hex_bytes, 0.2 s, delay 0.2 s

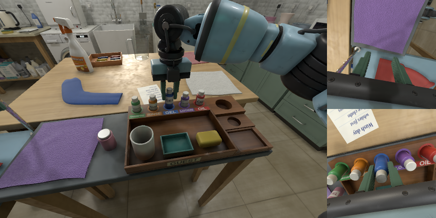R 20 251 349, 0 100 0, 98 0 17, 29. L -388 188 190, 0 100 -1, 16 -1 -99, 49. Base. Head -9 42. Camera 337, 0 67 74, 100 0 0

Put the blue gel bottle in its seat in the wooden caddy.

8017FF845800800800C218008008008008008008E3800800800800800
